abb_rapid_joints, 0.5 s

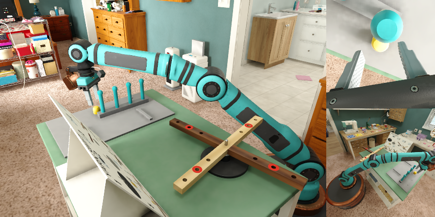R joints 55 44 37 1 103 8, 617 -793 77, -4 7 -100, 89 46 0, 53. Camera 1105 103 555, -63 -60 -48, -68 73 -3
MoveAbsJ [55.1,44.1,36.7,0.6,103.1,7.7], vmax, fine, tool0;
g_MoveTo 53.3;

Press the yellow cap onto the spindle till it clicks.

MoveAbsJ [55.1,42.2,45.3,0.6,96.5,7.6], vmax, fine, tool0;
